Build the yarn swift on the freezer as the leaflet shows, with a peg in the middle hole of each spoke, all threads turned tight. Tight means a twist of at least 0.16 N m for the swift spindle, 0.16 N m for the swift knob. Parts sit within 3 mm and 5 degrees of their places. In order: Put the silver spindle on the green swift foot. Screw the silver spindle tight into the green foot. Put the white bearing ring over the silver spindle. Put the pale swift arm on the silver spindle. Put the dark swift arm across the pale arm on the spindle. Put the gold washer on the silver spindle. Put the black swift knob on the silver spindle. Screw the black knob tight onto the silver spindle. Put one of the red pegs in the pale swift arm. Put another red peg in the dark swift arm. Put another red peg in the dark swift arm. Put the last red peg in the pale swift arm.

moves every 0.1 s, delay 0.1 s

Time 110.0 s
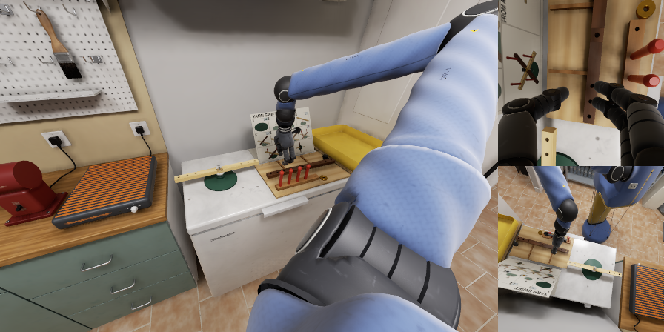C535 R551613437514596523536517408040t500468677i515531678m485530678e624488366 E451535

R535516506493502490500e470485514
R524517503495502493500e475491514
R510514499498501496500
R502509498
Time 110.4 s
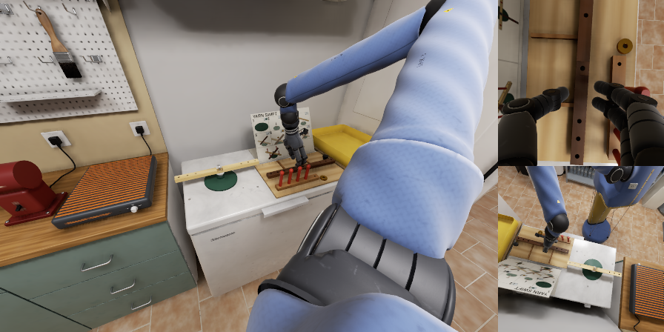C535 R567620440529595511535500406040t500468677i515531678m485530678e613480370 E451535

R500503498
R500500498
hold
hold
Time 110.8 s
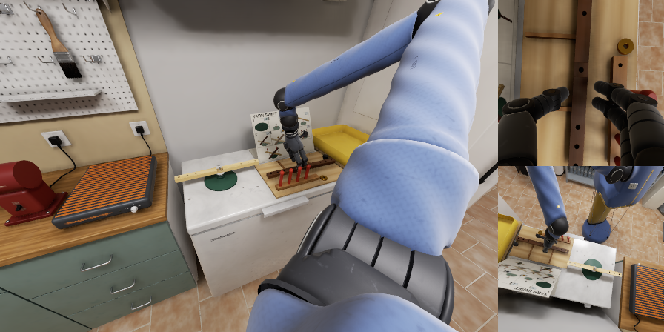C535 R567622440530595511535500406040t500468677i515531678m485530678e612482372 E451535

R499506499
R497513499
R498517499
R499516499
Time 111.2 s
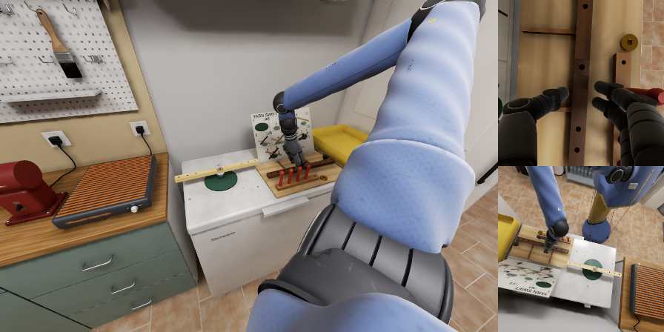C535 R567628440530595511535500406040t500468677i515531678m485530678e612485375 E451535

R500514498
R500510498
R500504499
hold
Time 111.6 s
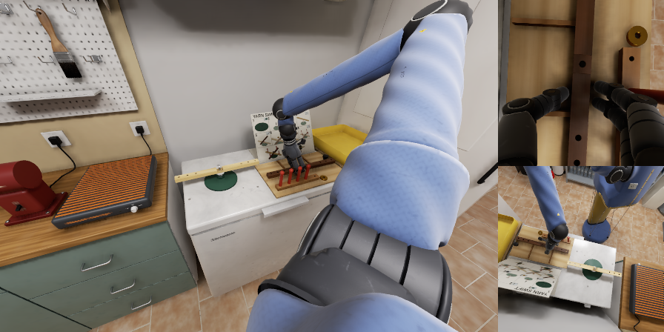C535 R567633440530595511535500406040t500468677i515531678m485530678e612489377 E451535

hold
R499499498t500504500i500495500m500495500
Rt500505500i500494500m500494500
Rt500505500i500494500m500494500
Rt500505500i500494500m500494500
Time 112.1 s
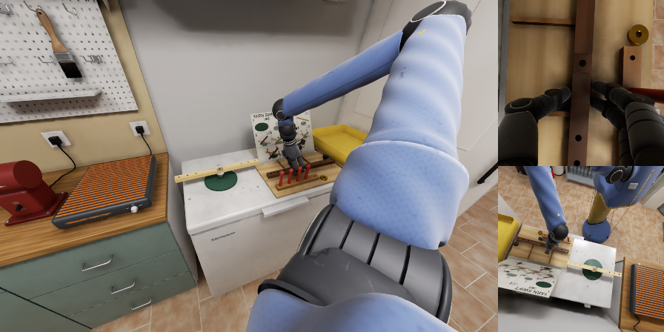C535 R566633440530595511535500406032t500472677i515526678m485526678e612489377 E451535

Rt500505500i500494500m500494500
Rt500500499i500498500m500499500
Rt500510496i500492497m500492497
Rt500520492i500485494m500485494
R500498499t500528488i500479491m500479491
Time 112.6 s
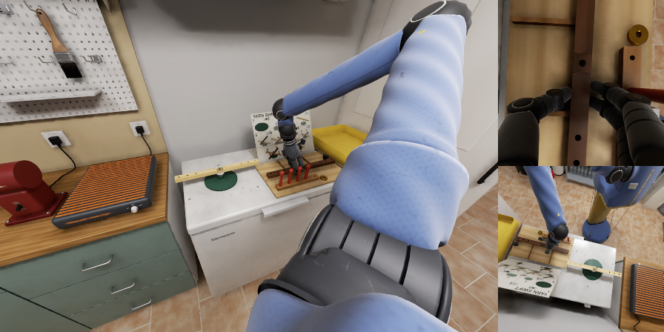C535 R566633440530595511535500406027t500474676i515523679m485523678e612489377 E451535

R500494499t500524490i500482493m500482493
R500491499t500518493i500486495m500486495
R500490498
R500489498
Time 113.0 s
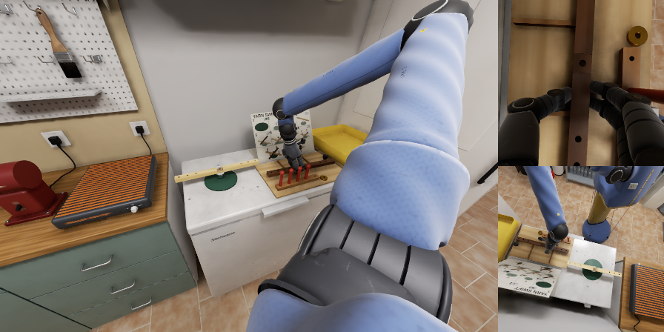C535 R566631440530595511535500406024t500476676i515522678m485522678e612487376 E451535

R500484499
R500480499
R500482498t500521492i500483494m500484495
R500487498t500524491i500481493m500482494
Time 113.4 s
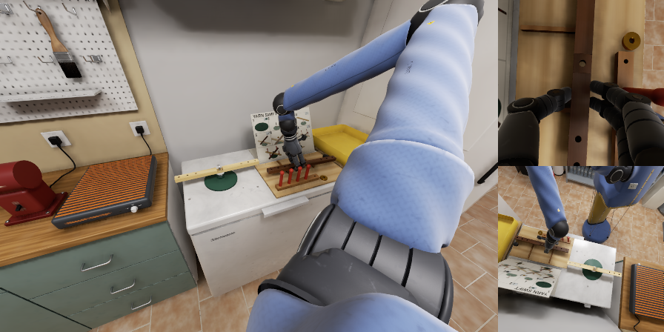C535 R566626440530595511535500406024t500476676i515522678m485522678e612484374 E451535

R500492499t500526489i500479492m500480493
hold
hold
R500490499
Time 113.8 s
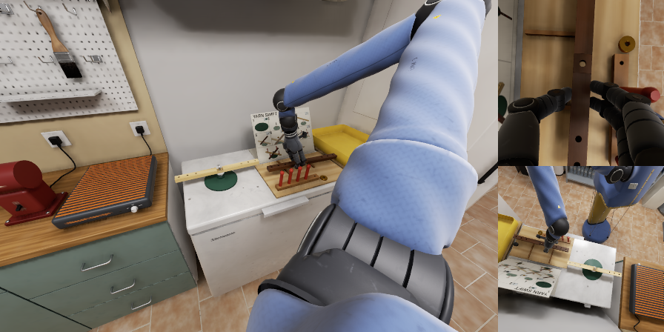C535 R566623440530595511535500406024t500476676i515522678m485522678e612483373 E451535

R499481497500499500500
R490474489500494500500
R481471482500489499500
R474472477501485499500
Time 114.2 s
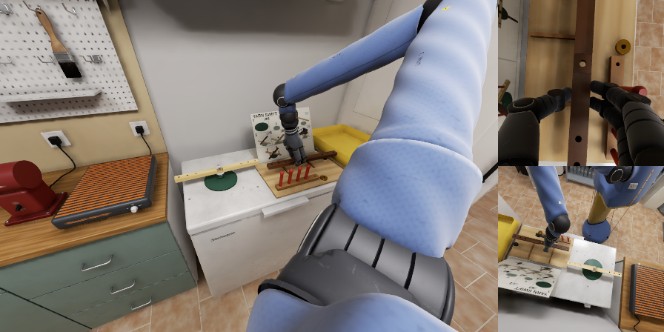C535 R565617438529595512538500408024t500476676i515522678m485522678e612479369 E451535

R470477474500483500500
R468481474500483500500
R467485476500483500500
R466488479499482500500e492491498
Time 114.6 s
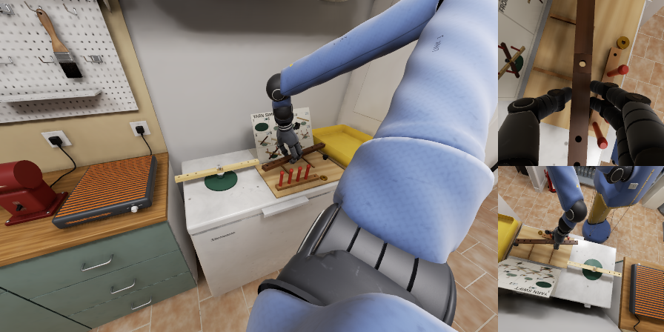C535 R552607428526594520559500420024t500476676i515522678m485522678e611471364 E451535

R465489481499482500500
R464491483500483500500
R464494484500483500500
R465496486500483500500
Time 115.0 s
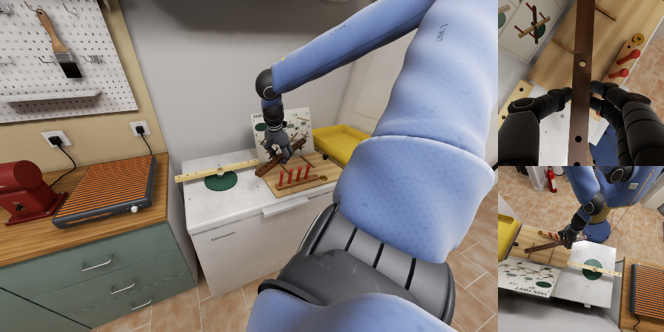C535 R537603420521594526579500438024t500476676i515522678m485522678e606466364 E451535

R466496488500483500500
R469497490500485500500
R470498491500486501500
R468499491500485501500
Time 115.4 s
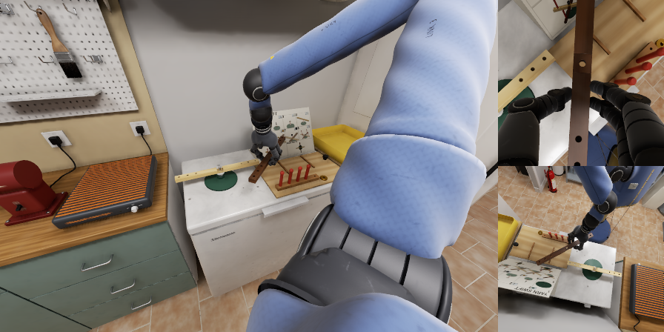C535 R523602415515594531591499460024t500476676i515522678m485522678e599464367 E451535

R464499491500483500500
R462499492500482500500
R461499494500482501500
R460500495501482501500
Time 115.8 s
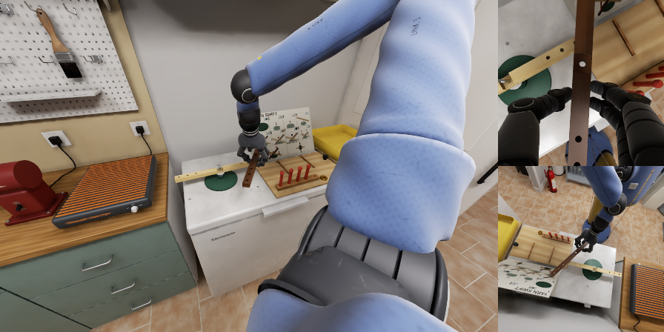C535 R505602412506594533599498487024t500476676i515522678m485522678e589463371 E451535

R460501497501482501500
R458501500500483501500
R458502503500483501500
R458503505501482501500
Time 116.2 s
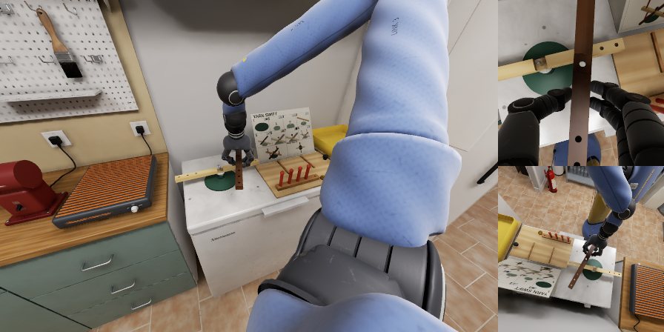C535 R487604411497594534599498513024t500476676i515522678m485522678e578463376 E451535

R459505506501482501500
R468512504500487501500
R479517503500492501500
R491516501501496501500
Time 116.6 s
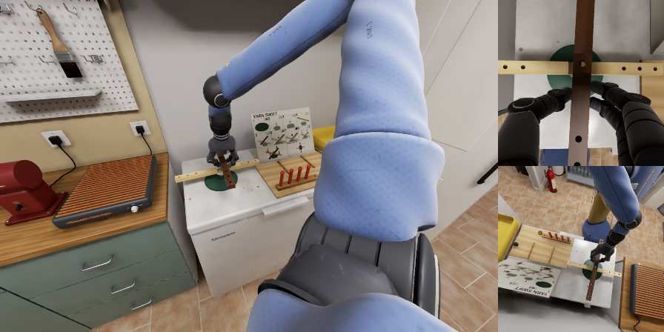C535 R471609413490594532594498535024t500476676i515522678m485522678e567465382 E451535

R498511499
R501504498
hold
R500498499500499501500
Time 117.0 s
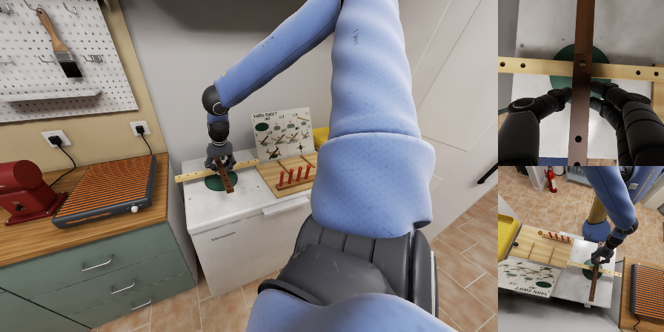C535 R470613414489594533593498537024t500476676i515522678m485522678e566467384 E451535

hold
hold
R501501498501501500500
R502504497
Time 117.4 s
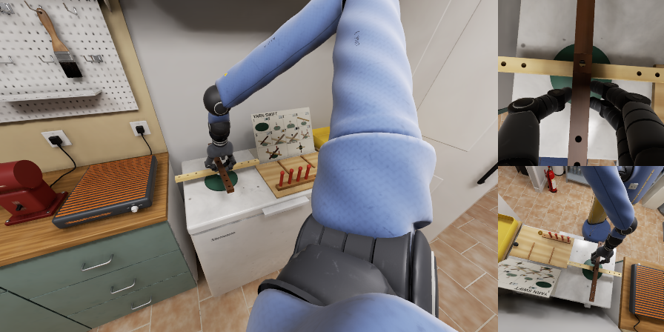C535 R470613414488594532593499538024t500476676i515522678m485522678e567468384 E451535

R502506498
R501506499
R501506499
R500505498
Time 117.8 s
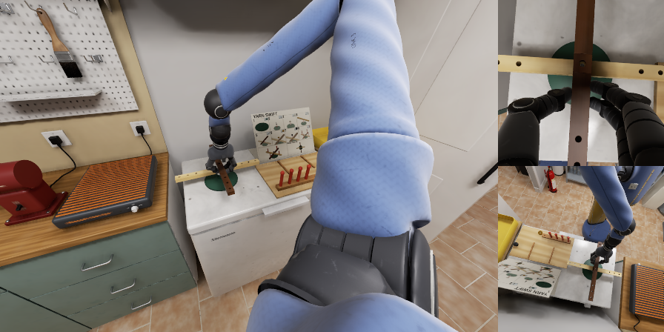C535 R470617414488594533593499537024t500476676i515522678m485522678e566469385 E451535

R500505498
R500504498
R500502498
hold
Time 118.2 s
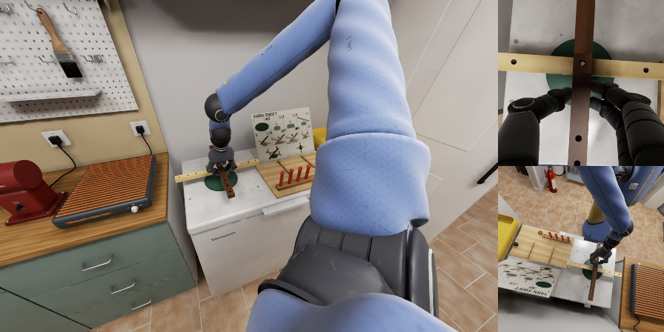C535 R470619414488594533593499537024t500476676i515522678m485522678e565470387 E451535

R500499499
hold
R500498499
R500501499
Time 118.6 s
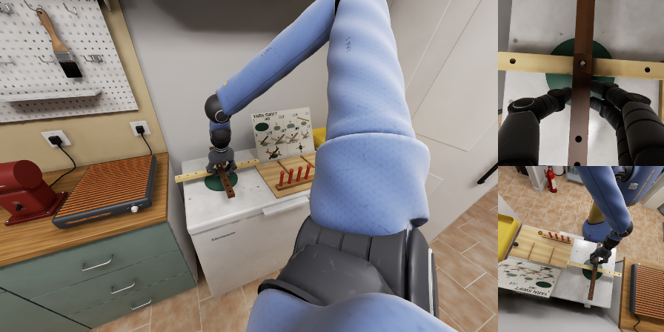C535 R470620414488594533593499537024t500476676i515522678m485522678e565470387 E451535

R500505499
R500506499501500499500
R500506499
hold
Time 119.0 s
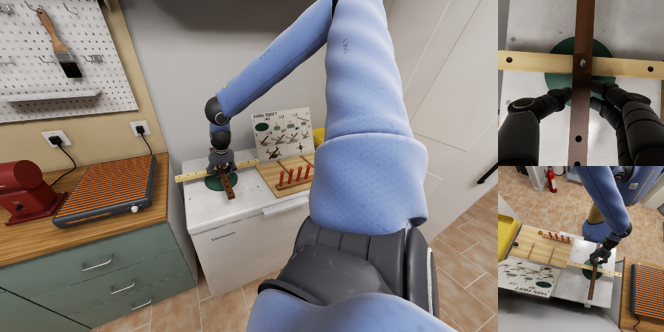C535 R470622414489594533593498537024t500476676i515522678m485522678e562471388 E451535

hold
R500498499500500500500
hold
Rt500520492i500485495m500486495
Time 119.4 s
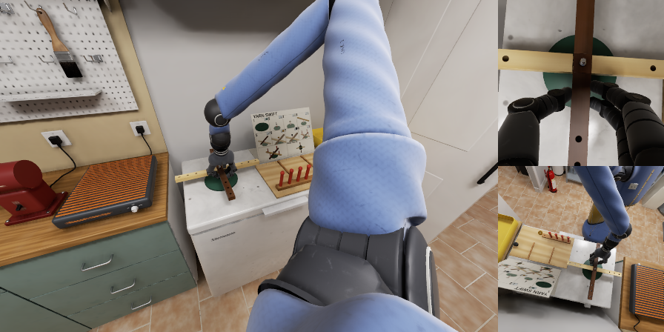C535 R470623414489594533593498537024t500476676i515522678m485522678e562472388 E451535

Rt500511498i500490498m500491499
Rt500485507i500518506m500513504
Rt500452507i500550505m500541506
Rt500442502i500560500m500561500
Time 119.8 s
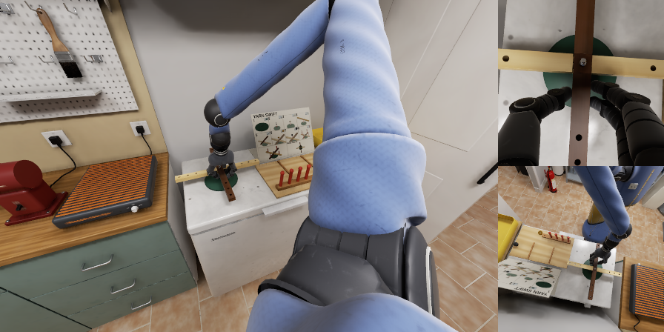C535 R470623414489594533593498537057t500459683i515541685m485536683e562472388 E451535

Rt500452495i500547495m500545498
Rt500473493i500526493m500527494
Rt500490496m500515496
Rt500494497m500510497
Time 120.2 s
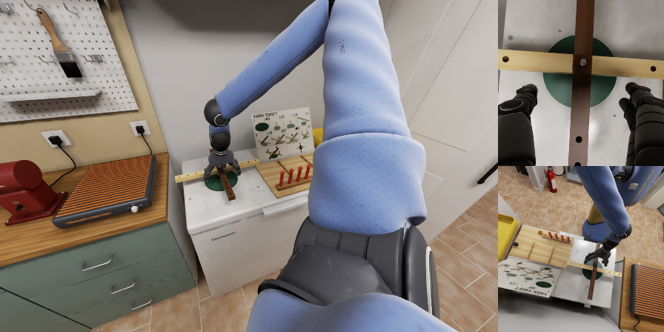C535 R470623414489594533593498537152t500411678i515589679m485585680e562472388 E451535

R500497498t500498499m500503499
R500491498t500502501i500498501m500497501
R500484498t500503500i500497500m500498500
R503479498500501500500t500505502i500496502m500498501
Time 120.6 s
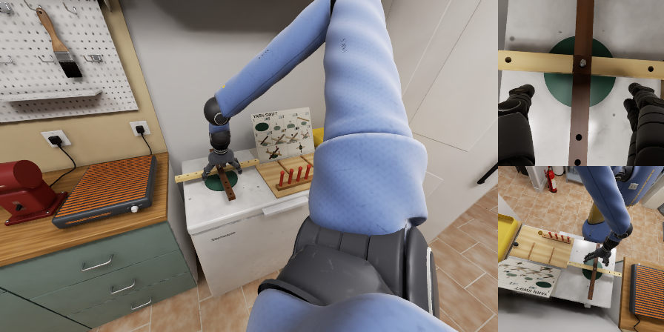C535 R470621414489594533593498537152t500410678i515589678m485588679e563471387 E451535

R506478499499503500500t500512504i500490503m500491503
R512480500499505501500t500502499i500497499m500497499
R518484500499507502500m500499498
R525488501499509502500t500497497i500501498m500502498
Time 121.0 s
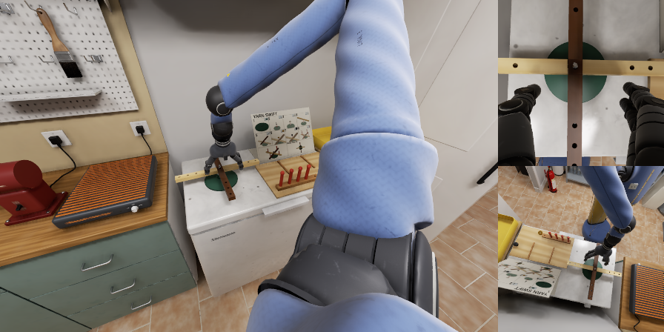C535 R476612414490594533595500530143t500416678i515582679m485582679e573468383 E451535

R528489501499511503500t500501499i500498499m500498499
R530490501499511503500t500504499i500496499
R530490501499511502500t500504500i500496500m500496500
R531491501499512502500t500504500i500495500m500496500
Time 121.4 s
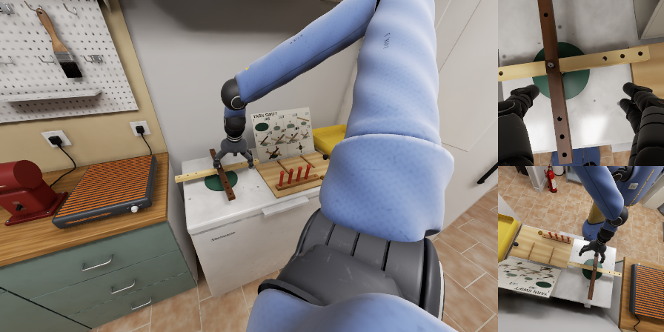C535 R487609415490594532599505516139t500419677i515580678m485580678e585470380 E451535

R530492501499512502500i500495500m500496500
R531492501499512502500t500502500i500495500m500496500e531508488
R531493501499512502500t500502500i500495500m500496500
R532493501500512502500t500503500i500496500m500496500
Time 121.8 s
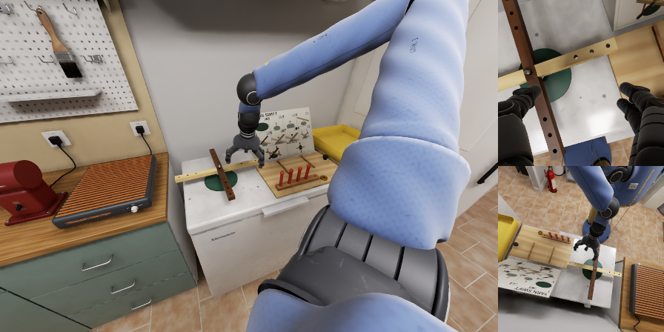C535 R502605416492594532599510496129t500422677i515573678m485575679e603474373 E451535

R532494501500512501500t500507500i500495500m500496500
R532495501500512501500t500503499i500496500m500496499
R532496501500513501500t500506499i500495500m500496499
R532496501500513502500t500502500m500496500
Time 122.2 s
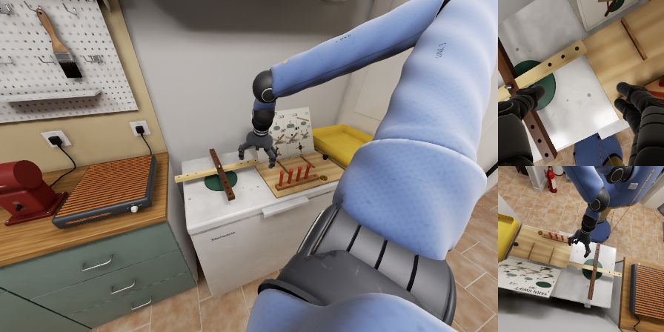C535 R516604418495594533597513478118t500428677i515568678m485569678e616477366 E451535

R532496501500512502500t500506500i500495500m500494500
R533497501500513502500t500503500i500496500m500494500
R534497501500513501500t500507500i500495500m500495500
R533498502500513501500t500502500i500496500m500496500e515496481
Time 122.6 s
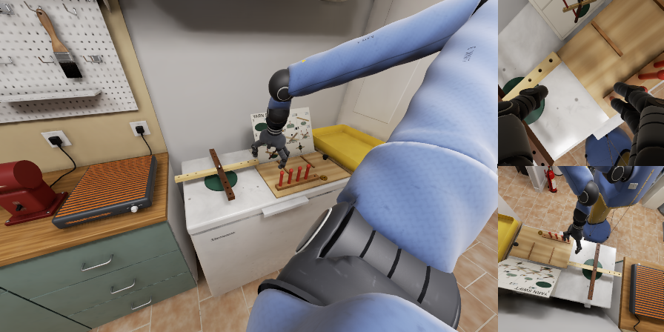C535 R530603419497594533590517460107t500434677i515563678m485563678e626479357 E451535

R533498502500513501500t500506500i500495500m500494500
R533498501500513501500t500502500i500496500
R533499501500513502500t500503500i500495500m500494500
R533500501500513502500t500503500i500496500
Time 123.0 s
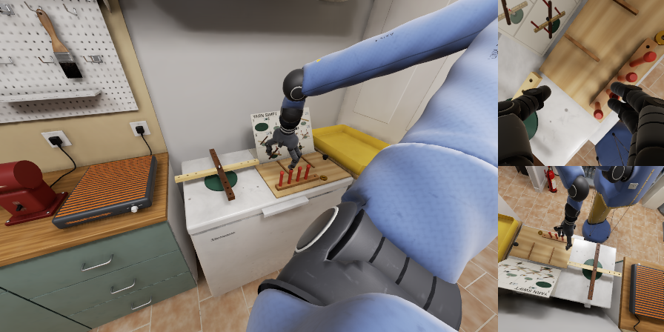C535 R543603420501594533581519445098t500438677i515558678m485558678e630477351 E451535

R532501501499513502500t500504500i500495500m500495500
R531501501498512501500t500504500i500496500
R532501501498512501500t500507500i500495500m500495500
R531503501498512502500t500504500i500496500
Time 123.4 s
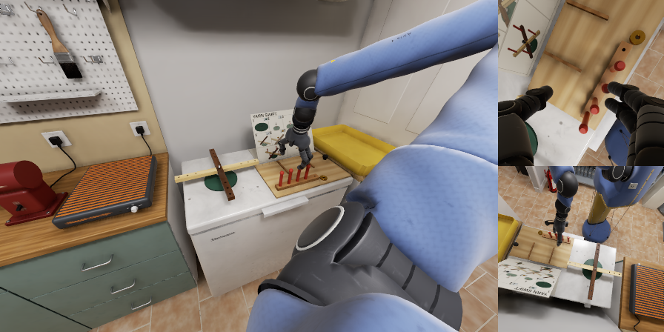C535 R557605422503595530569520430089t500442677i515553678m485553678e636476343 E451535

R531504501498512502500t500507500i500495500m500495500
R531505502498512502500i500496500
R531506502497512502500t500505500i500495498m500495498
R530507502496512502500t500505498i500496497m500496497
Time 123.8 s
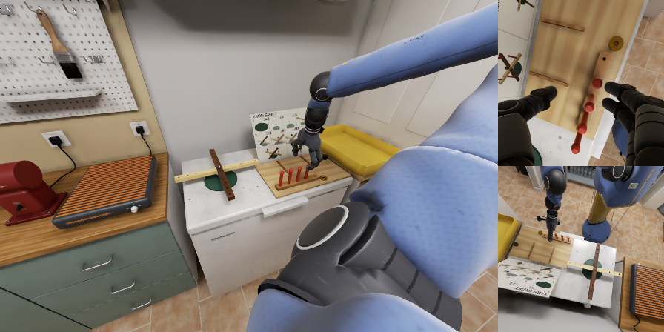C535 R572608423505597525552519417075t500449677i515547677m485547677e641477335 E451535

R530509501495511502500t500505497i500495494m500495494
R529510501495511502500t500505494
R528511502494511502500t500506499i500496500m500496500
R528513502494511503500t500514497i500491499m500491499
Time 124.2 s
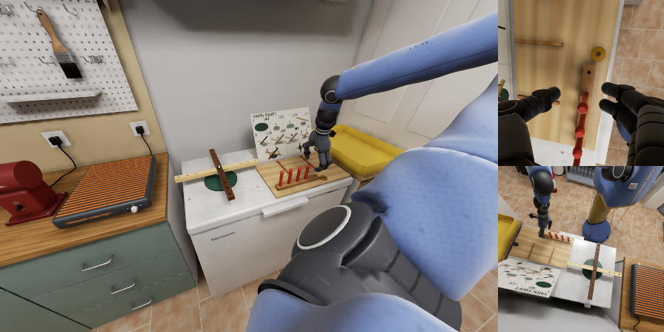C535 R584612424505598518538514409064t500456672i515542672m485542672e642478334 E451535

R528514502494511503500t500503495i500496493m500496493
R528513502494511503500t500500493
R527513502493511503500t500497493i500501493m500501493
R524514501494509502500t500500495i500498493m500498493
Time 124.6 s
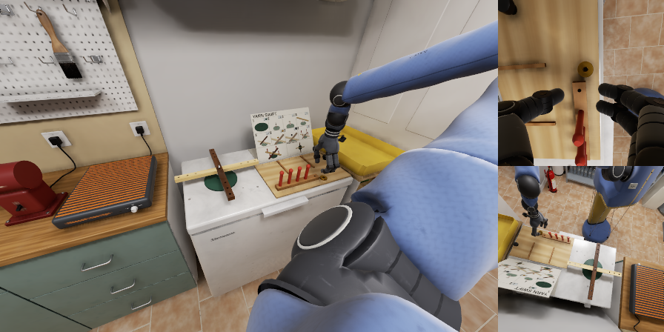C535 R597620425501600505520505402053t500461666i515537665m485537665e644482335 E451535

R520514501496507501500t500503494i500496495m500496495
R513513501497505501500t500501497i500496497m500496497
R507513499498503501500t500505496i500496499m500496499
R502512499t500502498
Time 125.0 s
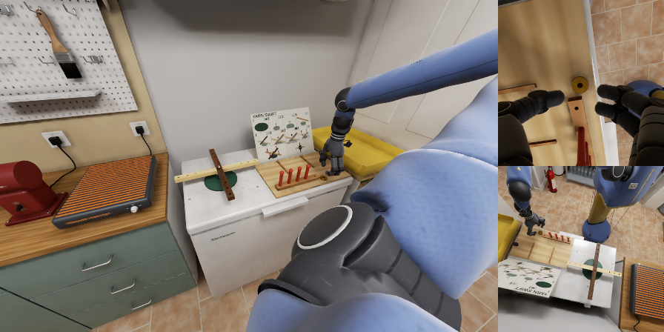C535 R603626426499600500512500401047t500463660i515533660m485533660e645484337 E451535

R500510499t500503499
R500505499t500502500
Ri500499500m500499500
Rt500505499i500497499m500497499
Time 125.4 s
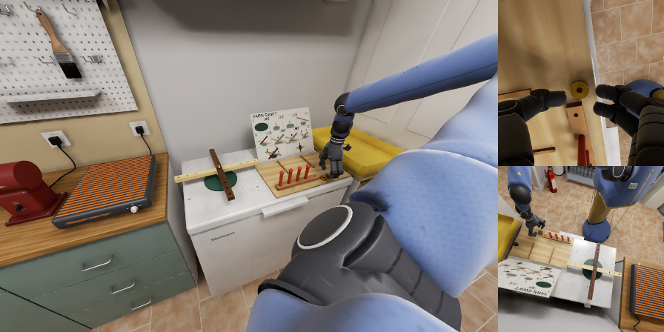C535 R604630426499600500512500401040t500467659i515530660m485530660e645487339 E451535

Rt500502500i500499500m500499500
hold
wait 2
R499498500t500499500
hold
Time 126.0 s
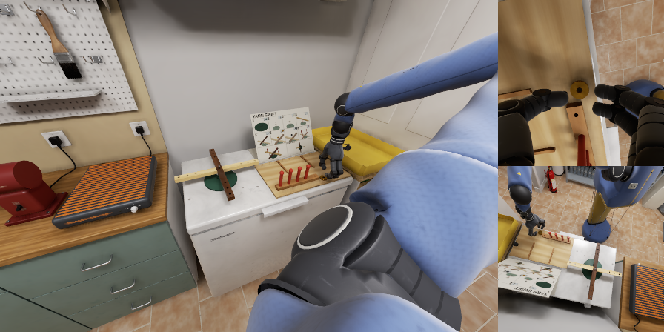C535 R604630426499600500512500401037t500470658i515529660m485529660e645487339 E451535

R499499499
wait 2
R498505500
R497513501
R497517500
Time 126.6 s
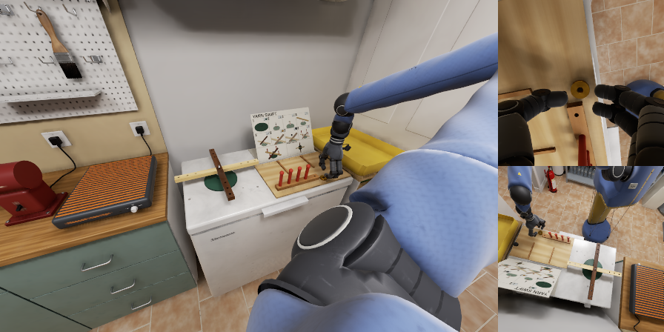C535 R603631426499600500512500401038t500469658i515529660m485529660e645487340 E451535

R499517499
R500514499
R499510499
R499505499
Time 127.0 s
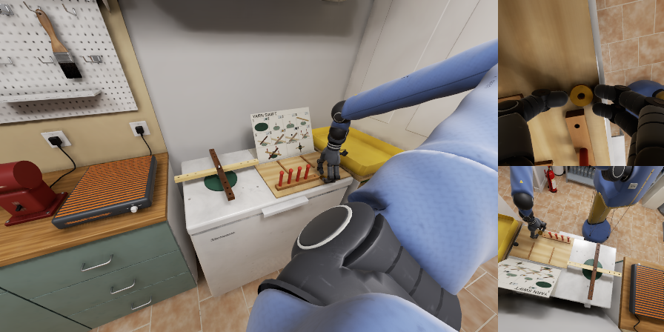C535 R602639426499600500512500401038t500469658i515529660m485529660e645492344 E451535

hold
Rt500505500i500495500m500495500
hold
hold
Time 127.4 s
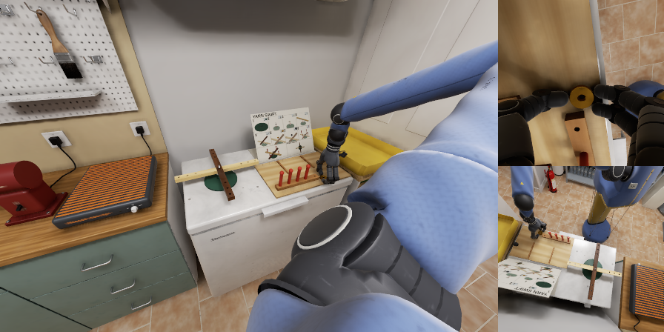C535 R602640427499600500512500401031t500472658i515526659m485526659e645492345 E451535

Rt500503501i500496501m500496501
R500500498i500496501m500496501
Rt500498500i500500501m500501500
Rt500503498i500497499m500498499
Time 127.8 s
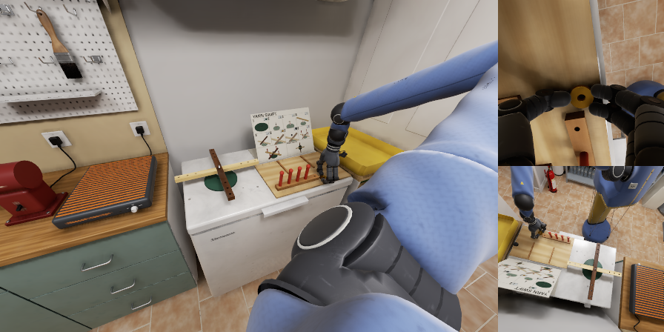C535 R602640427499600500512500401028t500473659i515523660m485523660e645492344 E451535

Rt500508496i500494497m500494497
Rt500512494i500491496m500491496
Rt500511495
Rt500512495i500489496m500489496
hold
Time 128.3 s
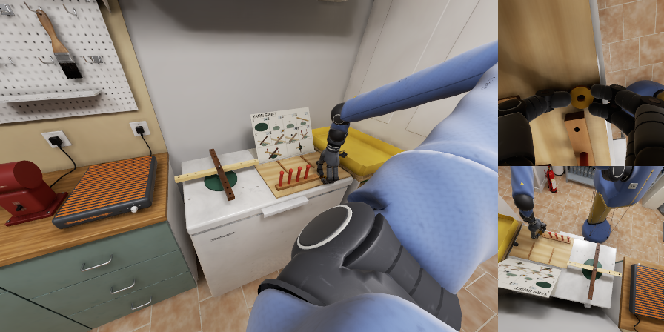C535 R602640427499600500512500401026t500474658i515523660m485523660e645492345 E451535

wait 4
R500499499
R500496499
R500493499
R500491499
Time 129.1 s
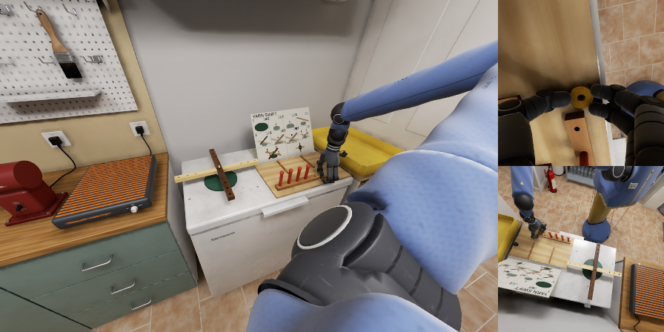C535 R602639426499600500512500401026t500474658i515523660m485523660e645491344 E451535

R499489499
R499487499
R500487499
R500489499
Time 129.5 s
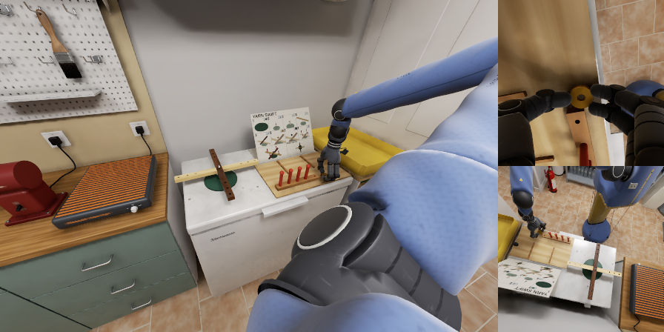C535 R602634427499600500512500401026t500474658i515523660m485523660e645489342 E451535

R500492499
hold
hold
hold
R500490498
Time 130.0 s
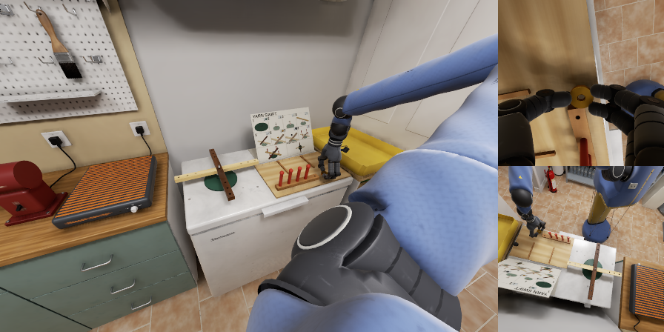C535 R602633427499600500512500401026t500474658i515523660m485523660e644488341 E451535

R499480498e501497495
R493468499502499499500
R486461499504497499500
R473462499506494498500
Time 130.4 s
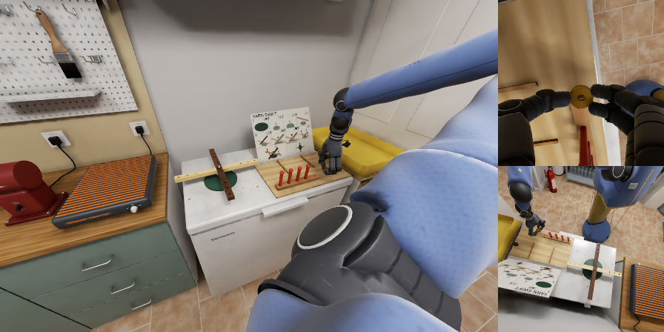C535 R600621426500600503514503401026t500475658i515523660m485523660e644483336 E451535

R460469498509492497500
R455473499510491496500
R454475499510490496500i500488494
R452477499510490497500
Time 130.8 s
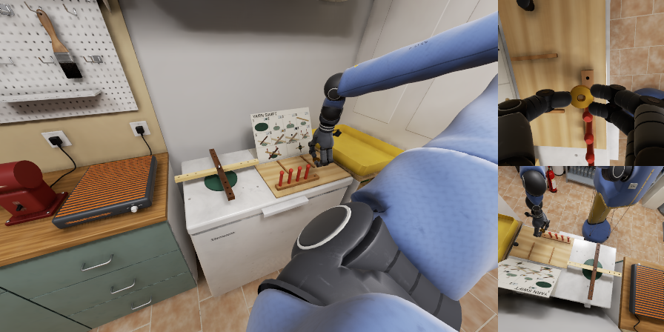C535 R582609426505598518528516405026t500475658i515523660m485523660e641477335 E451535

R450480499509490498500
R449483498507489499500
R449487499505489499500
R449490499504489499500
